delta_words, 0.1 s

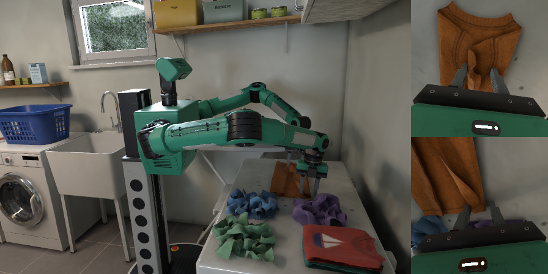R 377 524 1022, -9 100 3, 95 10 -29, 40. L 406 520 1293, -11 99 3, 95 11 -29, 48. Base. Camera 551, -2 26 97, 100 6 0

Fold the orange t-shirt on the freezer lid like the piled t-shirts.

R right 2 up 2 away 1 tipright 1 L down 1 B500500500
